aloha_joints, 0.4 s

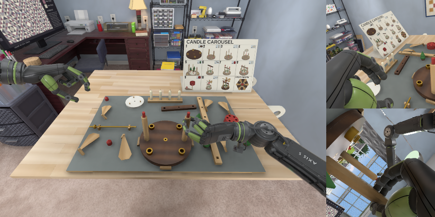R joints 28 57 -38 115 -38 41 10, 438 -87 142, 71 70 2, -70 71 -4, 15, tips 15 31 124, 23 62 125, 7 61 125, -10 43 56, -22 42 51. L joints 46 53 -7 95 106 -84 -8, 474 268 239, -2 -56 -83, -72 59 -37, 32, tips 15 -23 125, 23 -70 125, 6 -70 125, -10 -40 66, -22 -39 60. Torso joints 426. Base. Head 0 42. Camera 105 1 502, 74 0 -67, 0 -100 0
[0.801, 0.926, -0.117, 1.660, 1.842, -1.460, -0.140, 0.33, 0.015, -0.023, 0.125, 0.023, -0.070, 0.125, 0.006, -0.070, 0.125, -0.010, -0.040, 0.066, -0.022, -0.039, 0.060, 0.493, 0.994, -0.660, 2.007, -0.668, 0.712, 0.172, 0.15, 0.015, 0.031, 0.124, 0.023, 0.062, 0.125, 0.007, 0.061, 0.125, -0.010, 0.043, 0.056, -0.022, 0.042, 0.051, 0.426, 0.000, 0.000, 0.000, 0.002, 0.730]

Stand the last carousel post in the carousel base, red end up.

[0.801, 0.926, -0.117, 1.660, 1.842, -1.460, -0.140, 0.34, 0.015, -0.023, 0.125, 0.023, -0.071, 0.125, 0.006, -0.070, 0.125, -0.010, -0.040, 0.066, -0.022, -0.039, 0.060, 0.493, 0.994, -0.662, 2.007, -0.670, 0.712, 0.174, 0.23, 0.015, 0.027, 0.124, 0.024, 0.066, 0.125, 0.007, 0.065, 0.126, -0.010, 0.042, 0.056, -0.021, 0.041, 0.052, 0.426, 0.000, 0.000, 0.000, 0.002, 0.730]
